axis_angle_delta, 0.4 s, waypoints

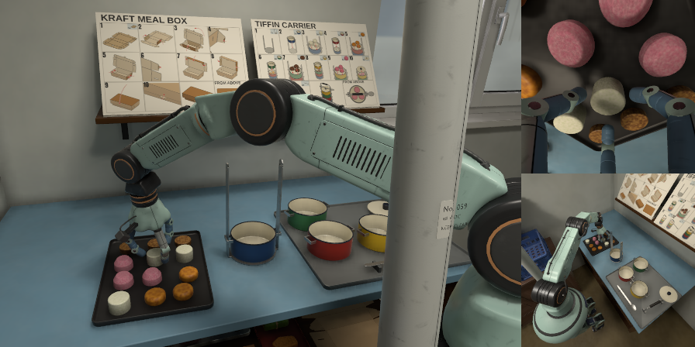R 516 417 35, 13 -12 -98, 94 33 8, 60, tips 0 -38 147, 33 19 146, -33 19 147. Base. Camera -277 431 545, 88 -31 -37, -32 -95 3

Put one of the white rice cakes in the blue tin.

position: 0.0 0.0 0.0; rotation: 0.67 -0.69 0.27 0.1; gripper: 5.8; thumb: 0.0 0.7 0.0; index: -0.4 -0.2 0.0; middle: -0.7 0.4 0.0
base: 0.0 0.0 0.0
